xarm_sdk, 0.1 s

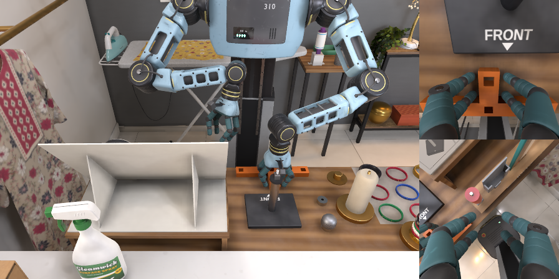R 306 -104 145, 27 -21 -94, -63 -78 0, 42, tips 19 -29 131, 19 29 131, -19 29 131, -19 -29 131. L 382 90 20, -1 0 -100, 10 -99 0, 46, tips 19 31 131, 19 -31 131, -19 -30 131, -19 30 131. Base. Camera 1148 -25 780, -78 -11 -61, -12 99 -2
right.set_servo_cartesian([305.8, -104.0, 144.6, -180.0, -20.0, -39.0])
right.set_gripper_position(316)
right.move_thumb(18.6, -29.0, 131.1)
right.move_index(18.6, 28.8, 131.3)
right.move_middle(-18.6, 28.8, 131.3)
right.move_ring(-18.6, -28.6, 131.2)
left.set_servo_cartesian([381.5, 89.7, 20.5, -179.9, 0.7, 5.8])
left.set_gripper_position(347)
left.move_thumb(18.5, 30.7, 131.0)
left.move_index(18.6, -31.1, 131.4)
left.move_middle(-18.6, -30.3, 131.5)
left.move_ring(-18.6, 30.5, 131.3)
base.move(0.0, 0.0, 0.0)

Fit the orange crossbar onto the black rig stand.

right.set_servo_cartesian([305.5, -103.9, 144.7, -180.0, -19.9, -39.0])
right.set_gripper_position(315)
right.move_thumb(18.6, -29.2, 131.2)
right.move_index(18.6, 28.6, 131.4)
right.move_middle(-18.6, 28.6, 131.4)
right.move_ring(-18.6, -29.5, 131.4)
left.set_servo_cartesian([381.4, 89.8, 17.7, -180.0, 0.5, 5.8])
left.set_gripper_position(354)
left.move_thumb(18.5, 31.4, 131.6)
left.move_index(18.6, -31.5, 131.4)
left.move_middle(-18.6, -30.7, 131.5)
left.move_ring(-18.6, 30.8, 131.3)
